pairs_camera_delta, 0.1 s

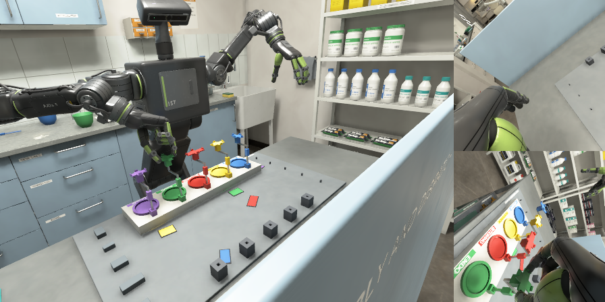R -167 11 669, 42 91 1, 73 -34 59, 18, tips 16 24 124, 15 70 125, 7 45 63, -10 42 56, -22 42 51. L 217 -256 890, 6 92 39, -67 -25 70, 96, tips 15 12 123, 21 -106 124, 4 -106 125, -13 -107 122, -28 -104 102. Base. Camera 423, -6 -92 -39

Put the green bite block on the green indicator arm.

R: position x=+1 y=+4 z=+2 rotation rx=-0.1 ry=+0.0 rz=+0.0 grip=-15 thumb thumb_x=+1 thumb_y=+14 thumb_z=-3 index index_x=+1 index_y=-13 index_z=-3 middle middle_x=+0 middle_y=+0 middle_z=+0 ring ring_x=+0 ring_y=+0 ring_z=+0 little little_x=+1 little_y=+0 little_z=+0 | L: position x=+0 y=+0 z=+0 rotation rx=-0.1 ry=+0.0 rz=+0.0
